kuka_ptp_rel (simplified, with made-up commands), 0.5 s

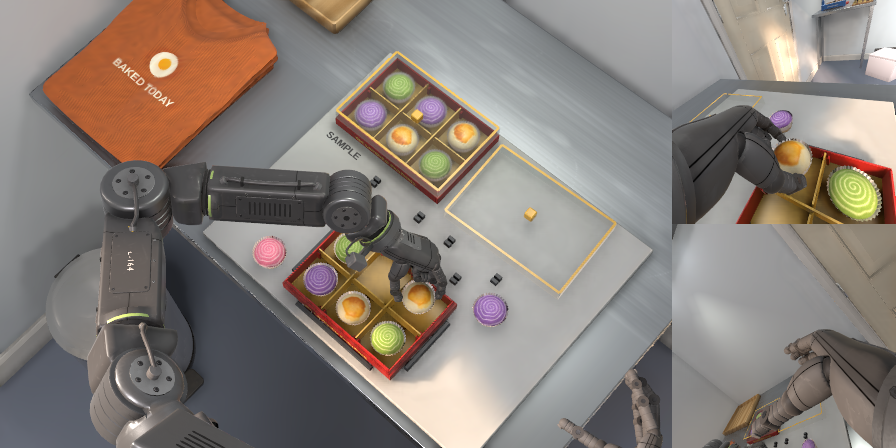R joints 28 29 -5 119 77 -53 67, 518 -109 1135, 2 100 -3, 100 -2 5, 81, tips 13 -10 103, 18 89 104, 3 90 105, -11 90 102, -24 88 86. L joints 54 65 -65 106 98 -47 5, 482 193 879, -24 -38 -89, -84 54 0, 30, tips 13 -10 105, 12 -68 106, 5 -37 56, -8 -34 50, -18 -33 46. Torso joints 683. Camera 155 -202 2333, 18 35 -92, 82 -57 -5

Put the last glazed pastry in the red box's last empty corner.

L: PTP_REL {A1 -2.38, A2 -0.90, A3 -0.72, A4 -1.49, A5 -0.65, A6 2.26, A7 -1.94}
L: GRIP(15.4)
L: SET_thumb({thumb_x -1.2, thumb_y 0.1, thumb_z -0.8})
L: SET_middle({middle_x 0.0, middle_y -1.0, middle_z -1.3})
L: SET_little({little_x -0.2, little_y -1.0, little_z -1.2})
